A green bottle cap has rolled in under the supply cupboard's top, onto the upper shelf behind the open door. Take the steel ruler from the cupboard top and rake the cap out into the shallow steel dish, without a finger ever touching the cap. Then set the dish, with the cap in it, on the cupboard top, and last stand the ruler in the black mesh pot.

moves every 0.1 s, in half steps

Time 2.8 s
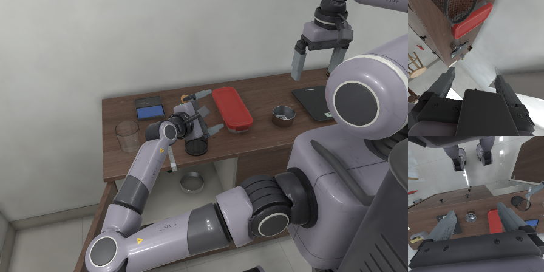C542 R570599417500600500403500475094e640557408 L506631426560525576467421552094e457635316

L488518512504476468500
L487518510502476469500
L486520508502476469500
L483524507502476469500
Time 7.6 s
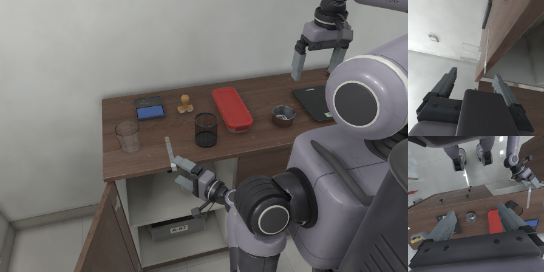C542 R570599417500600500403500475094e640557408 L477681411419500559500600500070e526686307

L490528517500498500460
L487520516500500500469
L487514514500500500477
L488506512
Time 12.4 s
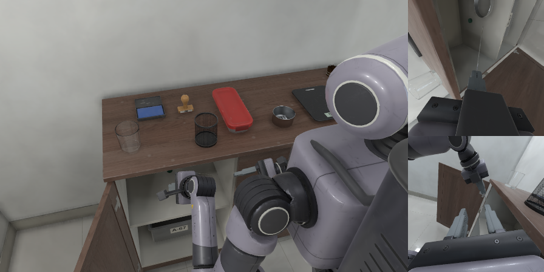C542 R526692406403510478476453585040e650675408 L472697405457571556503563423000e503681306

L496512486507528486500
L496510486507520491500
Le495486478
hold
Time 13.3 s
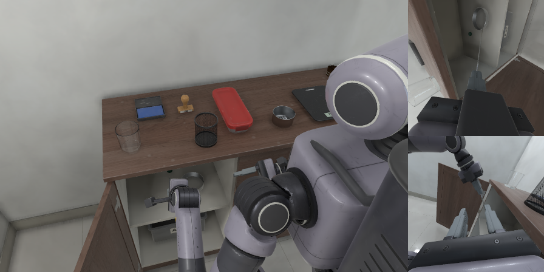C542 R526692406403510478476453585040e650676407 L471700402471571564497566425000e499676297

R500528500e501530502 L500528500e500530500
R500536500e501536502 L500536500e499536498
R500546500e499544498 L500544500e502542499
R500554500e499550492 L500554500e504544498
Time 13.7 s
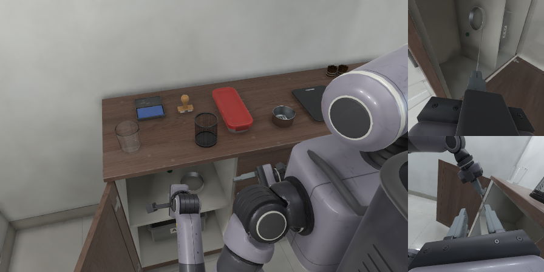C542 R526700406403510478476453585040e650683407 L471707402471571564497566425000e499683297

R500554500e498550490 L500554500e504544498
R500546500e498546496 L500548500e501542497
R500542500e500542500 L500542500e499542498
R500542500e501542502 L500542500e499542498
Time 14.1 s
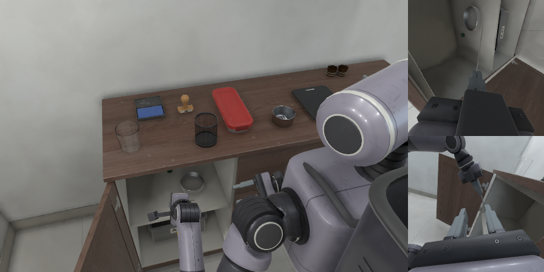C542 R526710406403510478476453585040e650693406 L471718402471571564497566425000e499692297

R500542500e501542502 L500540500e500542500
R500542500e501542502 L500540500e500542500
R500540500e501542502 L500540500e500542500
R500544500e500544500 L500544500e502544499
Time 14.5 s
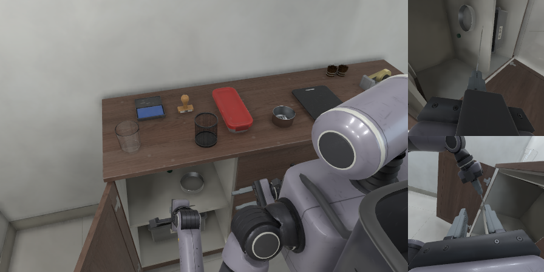C542 R526719406403510478476453585040e650702406 L471726402471571564497566425000e499701297

R500542500e501542502 L500542500e500542500
R500544500e500542500 L500544500e499542498
R500542500e500542500 L500542500e499542498
R500540500e500542500 L500540500e500542500
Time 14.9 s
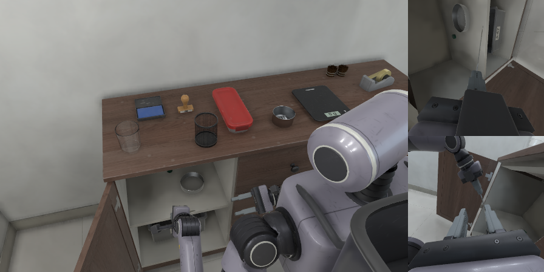C542 R526728406403510478476453585040e650710406 L471735402471571564497566425000e499710297

R500540500e500542500 L500540500e502542499
R500540500e500542500 L500540500e500542500
R500544500e500542500 L500542500e499542498
R500542500e500542500 L500542500e499542498
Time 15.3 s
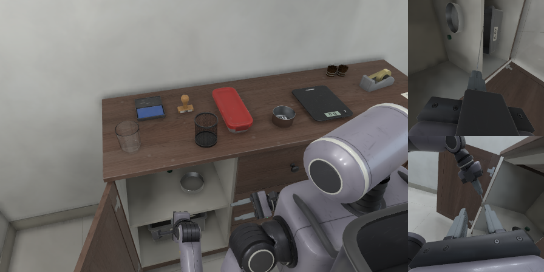C542 R526736406403510478476453585040e650719406 L471744402471571564497566425000e499718297

R500542500e500542500 L500542500e502542499
R500540500e501542502 L500542500e500542500
R500542500e501542502 L500542500e500542500
R500540500e501540502 L500540500e499542498
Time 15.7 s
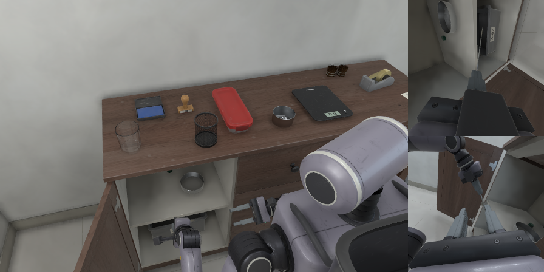C542 R526745406403510478476453585040e650728406 L471753402471571564497566425000e499727297

R500540500e501542502 L500540500e500542500
R500542500e500542500 L500542500e500542500
R500540500e501540502 L500540500e500542500
R500534500e502538506 L500532500e498540501
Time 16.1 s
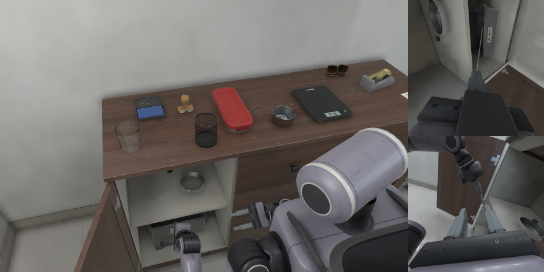C542 R526753406403510478476453585040e650736406 L471760402471571564497566425000e499736297

R500524500e502530510 L500524500e496536502
R500514500e502516506 L500514500e496520500
L500504500500502500500e499506498
L500500500e502500499
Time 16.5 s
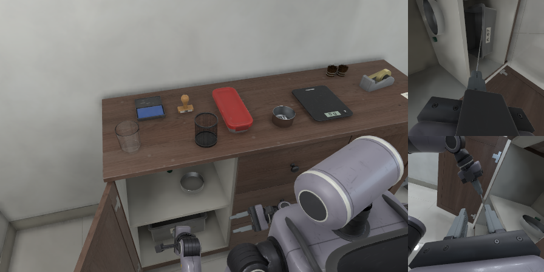C542 R526757406403510478476453585040e650740408 L471764402471571564497566425000e498741297

Le502500499
hold
hold
L497472497503500492500
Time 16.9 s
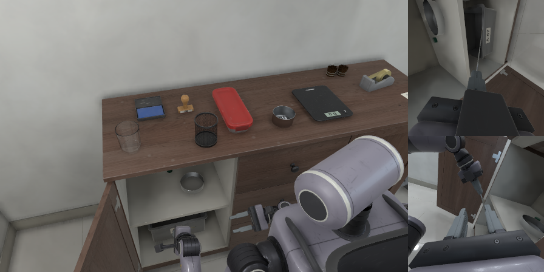C542 R526757406403510478476453585040e650740408 L471764402472571565496566425000e498741297

L493440499506502489500
L480418519513500490500
L470416547517494495500
L461430577519484503500e468522585
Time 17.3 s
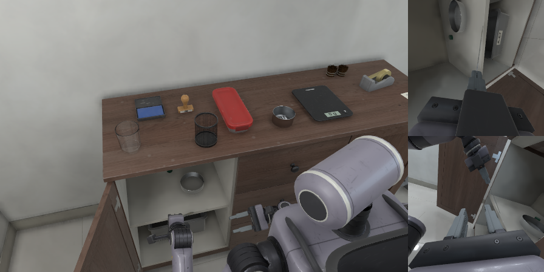C542 R526757406403510478476453585040e650740408 L467747408474566571502574432000e491739301

L459452598518478512500e484532607
L460474610515474520500e498536620
L463486613512472523500e512530625
L468494615507472523500e523524631
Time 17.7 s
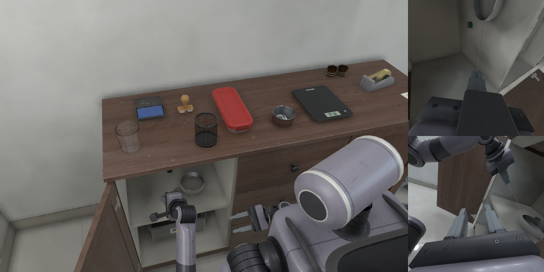C542 R526757406403510478476453585040e650741408 L459742428455555570504580440000e489745325

L476496614504472520500e530514633
L484500615500470520500e537500639
L490500615494470518500e542484641
L498498614489470515500
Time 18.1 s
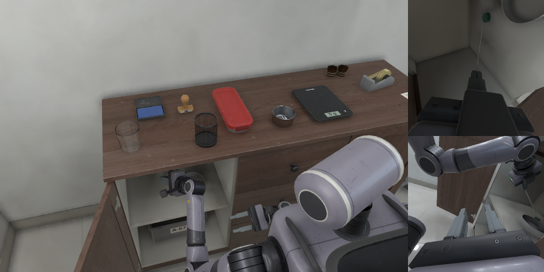C542 R526757406403510478476453585040e650740408 L454742454433548556506579440000e496745354

L505494611486470513500
L513490603483472507500
L518488590482476503500
L522498562480482498500
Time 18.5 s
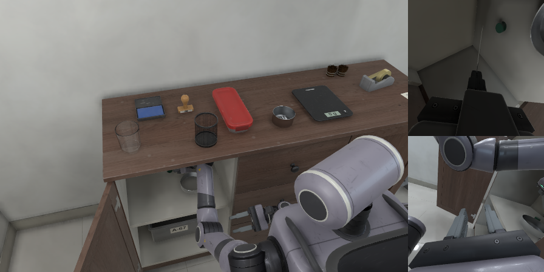C542 R526757406403510478476453585040e650740407 L456740474421550536516572432000e505731382

L525510533479490491500
L521520509485496489500
L515520500489500489500
L507516497
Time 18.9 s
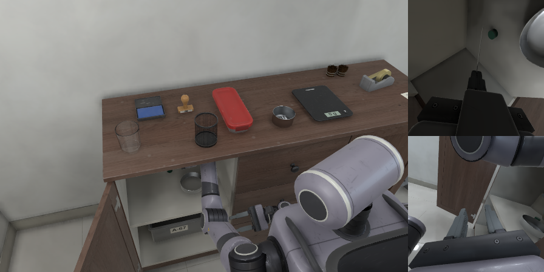C542 R526757406403510478476453585040e650740407 L460743476424559528523563426000e509724390

hold
hold
hold
L500502496
L501504491
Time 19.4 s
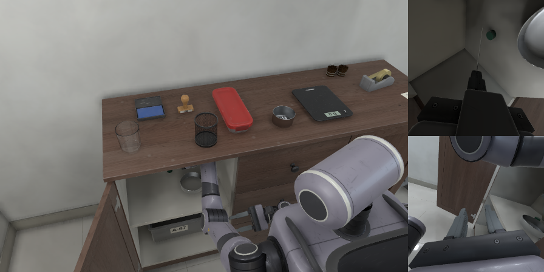C542 R526757406403510478476453585040e650740407 L460744476424559528523563426000e509724390

L501506487
L501506487
L503504486
L502502484
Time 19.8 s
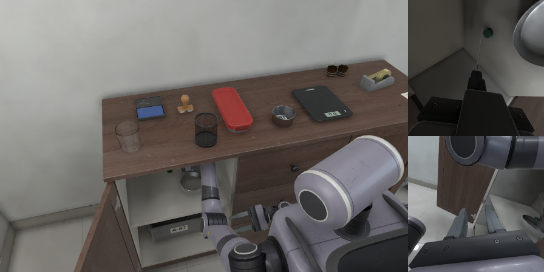C542 R526757406403510478476453585040e650740407 L460745473424559528522563426000e509727387

L504500483
L504500479
L507502475
L509502470499498498500
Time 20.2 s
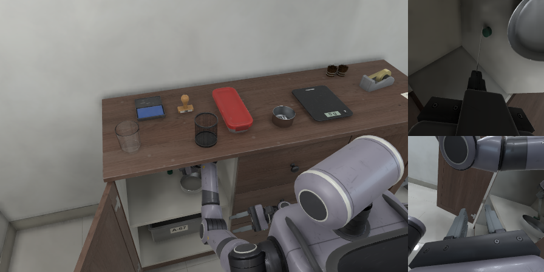C542 R526757406403510478476453585040e650740407 L461745469424559528522564426000e508731384

L511500465
L513500458
L514502451
L515502444
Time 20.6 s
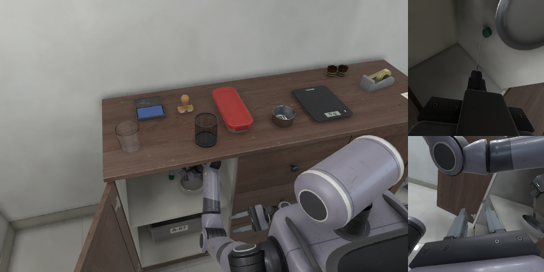C542 R526757406403510478476453585040e650740407 L464745462425560527523563426000e508737377

L517500438
L519500436
L519502436
L519502436
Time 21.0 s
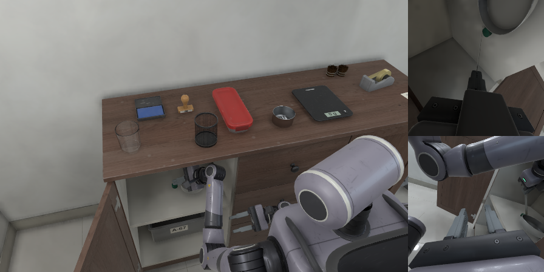C542 R526757406403510478476453585040e650740407 L468745447425560528523563426000e508744367

L519502436
L519500436
L519500436
L517502437
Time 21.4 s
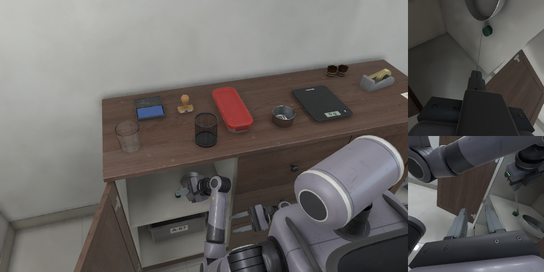C542 R526757406403510478476453585040e650740407 L472745434424559528523563426000e508749357

L516502441
L514500446e512516460
L514500455e523516467
L512502460e533516471
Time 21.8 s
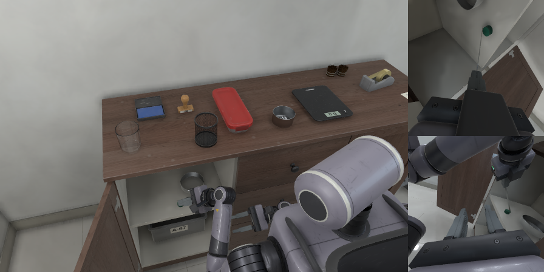C542 R526757406403510478476453585040e650741408 L476745423424559528522563426000e511752348

L509500466e533512475
L509500470e529508477
L506500478e523506484
L503500486500498500500e521504489
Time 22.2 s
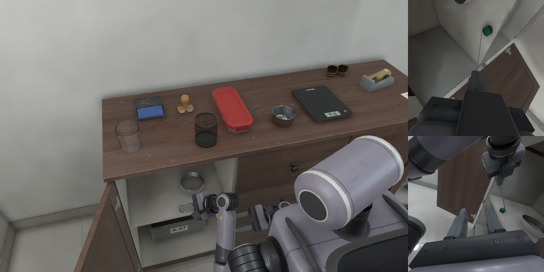C542 R526757406403510478476453585040e650741408 L478745417424559528522563426000e517754343

L501500493
L501500497
hold
hold
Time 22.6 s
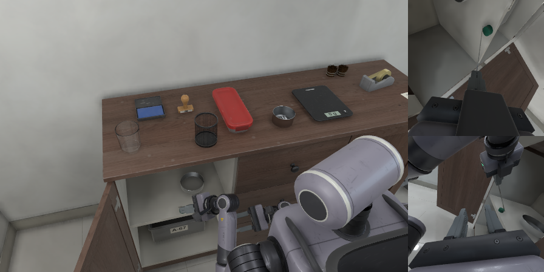C542 R526757406403510478476453585040e650741408 L478745416424559527523563426000e518754342

hold
hold
L491478510505502502500
L483462520510506502500
L479472513510514493500
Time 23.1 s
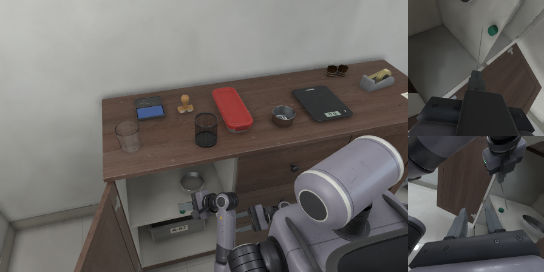C542 R526757406403510478476453585040e650741408 L477742417424558529522565427000e517754344

L482500499509522481500
L484514492511526474500
L487518490510528472500
L490520487507528471500
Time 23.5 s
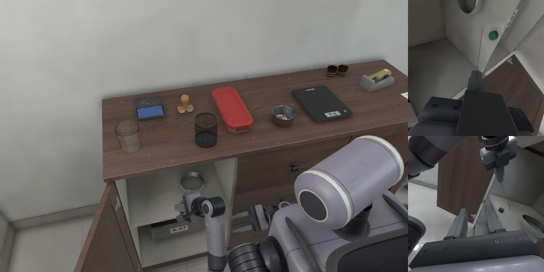C542 R526757406403510478476453585040e650741408 L473743417441566546520567429000e514754338

L494520485507526471500
L496520484506526469500
L499520483505526470500
L505520481504526468500e496500484
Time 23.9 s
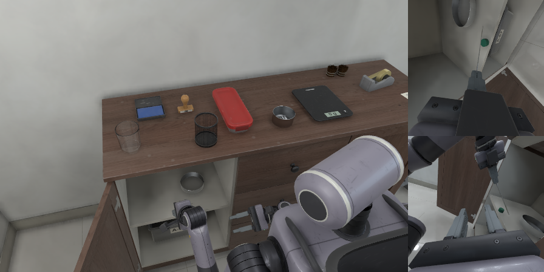C542 R526757406403510478476453585040e650741408 L471747413466574558521566428000e512754332

L510520478502526469500
L516520476501524467500
L517520473499524466500
L521520472497524467500
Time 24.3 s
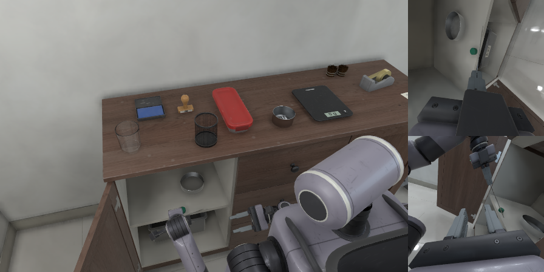C542 R526757406403510478476453585040e650741408 L474751408495578562524562425000e510754329

L523518471497524467500e471490471
L522516469497524467500e456484453
L519516468499522466500e451478447
L517516469499522466500e454476448
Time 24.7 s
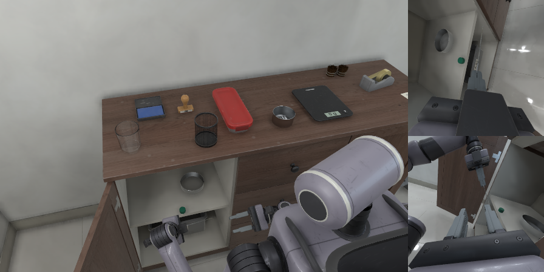C542 R526757406403510478476453585040e650741408 L478754402524577559525554420000e503751321

L515514470500522465500e456474451
L511512469502524464500e455470456
R497500499 L507510471503522466500e458468461
R482502494 L504508474503518471500e463472470
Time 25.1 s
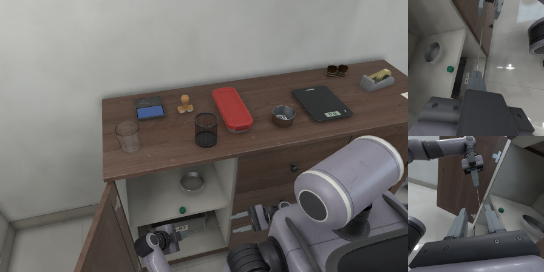C542 R526757406403510478476453585040e650740408 L480757396551567554525549416000e494745312

R467504490500500500494 L503506481501514478500e477484486
R456504488 L502504490502508488500
R457504490500502500488 L501500497
R466502492
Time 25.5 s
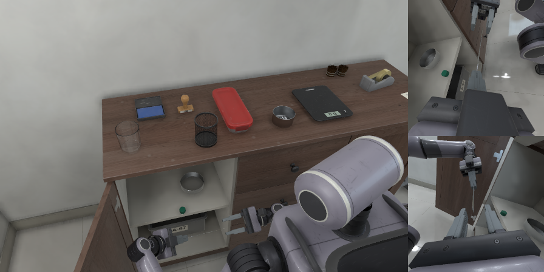C542 R518758404403510478476453585040e642741406 L481757393561560552524548415000e491743310

R479502496
R491502499
hold
R500500500
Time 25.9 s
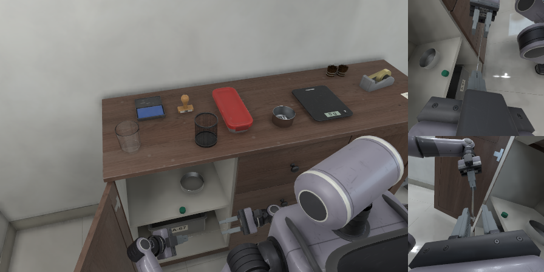C542 R515758404403510479477453585028e639741406 L481757393561561552524548415000e491743310

R500500500500500500472
hold
hold
hold
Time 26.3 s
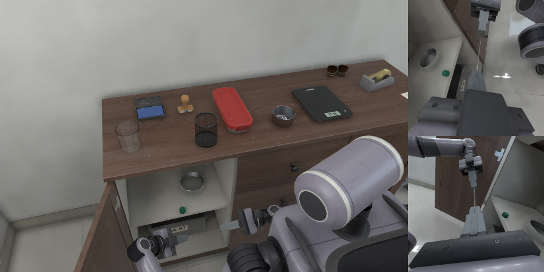C542 R515758403403510478476453585000e639741406 L481757394560560552525548416000e491743310

hold
hold
L501502497498502501528
hold
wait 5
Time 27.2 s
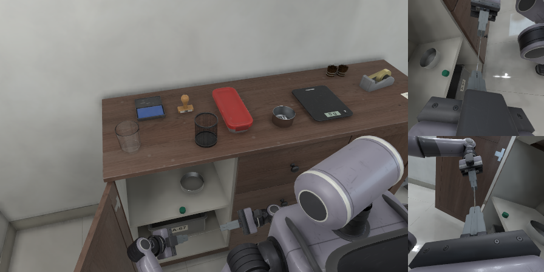C542 R515758403403510478476453585000e639741406 L481757394560560552525548416002e491743310

L499502498500502500500
R499500498500500500500 L500500500
hold
L486500497
